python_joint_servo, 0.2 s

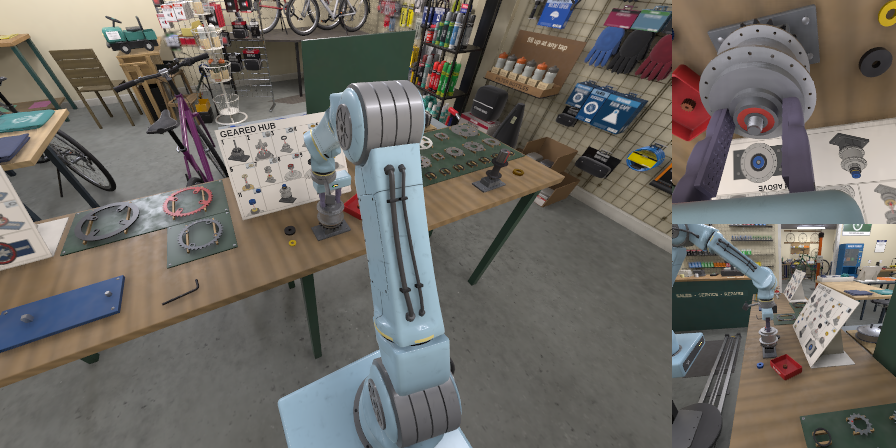R joints 10 32 4 96 -19 61 -22, 581 -65 127, 0 1 -100, 0 100 1, 38. Torso joints 531. Camera 14 151 641, 65 -29 -71, -41 -91 0
arm.servo_j([0.174, 0.554, 0.067, 1.677, -0.323, 1.071, -0.389])
arm.gripper.move(0.038)
torso.move(0.531)

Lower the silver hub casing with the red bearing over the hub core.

arm.servo_j([0.173, 0.560, 0.066, 1.684, -0.319, 1.054, -0.381])
arm.gripper.move(0.000)
